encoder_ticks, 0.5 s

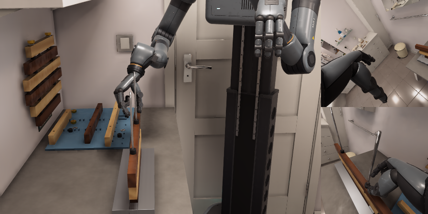R joints -9 35 -25 114 5 -54 74, 506 -223 210, 14 38 -91, 90 -44 -5, 17, tips 17 23 124, 25 69 125, 6 44 75, -13 40 66. L joints 21 8 -12 128 -10 -115 30, 509 216 464, 0 0 -100, -94 -33 0, 96, tips 17 13 122, 29 -106 123, 6 -107 125, -18 -107 121. Torso joints 896. Camera 1424 490 627, -79 -51 -33, -54 84 -2
1947,2451,1758,3346,2108,1434,2885,17,17,23,124,25,69,125,6,44,75,-13,40,66,2281,2138,1913,3505,1931,738,2393,96,17,13,122,29,-106,123,6,-107,125,-18,-107,121,896

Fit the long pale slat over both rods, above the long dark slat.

1947,2453,1760,3352,2112,1429,2884,28,16,14,125,26,82,126,6,45,88,-13,40,67,2281,2138,1913,3506,1931,738,2393,96,17,13,122,29,-106,123,6,-107,125,-18,-107,121,896
